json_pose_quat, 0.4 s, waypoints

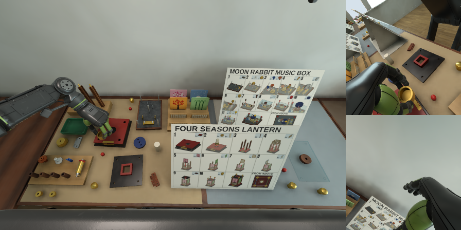R 530 -289 572, -1 0 -100, 100 0 -1, 96, tips 15 -12 123, 21 106 124, 4 106 125, -13 107 122, -28 104 102. L 392 308 114, -21 5 -98, 29 96 -1, 30, tips 15 -23 124, 23 -67 125, 6 -68 125, -10 -43 56, -22 -41 51. Base. Head 0 55. Camera 96 1 682, 57 0 -82, 0 -100 0
{"right": {"position": [0.530, -0.289, 0.572], "rotation": [0.002, -0.707, -0.708, 0.002], "gripper": 0.096, "thumb": [0.015, -0.012, 0.123], "index": [0.021, 0.106, 0.124], "middle": [0.004, 0.106, 0.125], "ring": [-0.013, 0.107, 0.122], "little": [-0.028, 0.104, 0.102]}, "left": {"position": [0.392, 0.308, 0.114], "rotation": [0.109, -0.145, -0.983, -0.010], "gripper": 0.030, "thumb": [0.015, -0.023, 0.124], "index": [0.023, -0.067, 0.125], "middle": [0.006, -0.068, 0.125], "ring": [-0.010, -0.043, 0.056], "little": [-0.022, -0.041, 0.051]}, "base": [0.000, 0.000, 0.000], "head": [0.001, 0.960]}

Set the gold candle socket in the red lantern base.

{"left": {"position": [0.430, 0.304, 0.117], "rotation": [0.109, 0.093, -0.990, 0.016], "gripper": 0.015, "thumb": [0.016, -0.037, 0.121], "index": [0.023, -0.061, 0.124], "middle": [0.006, -0.062, 0.122], "little": [-0.021, -0.041, 0.051]}, "head": [-0.002, 0.958]}
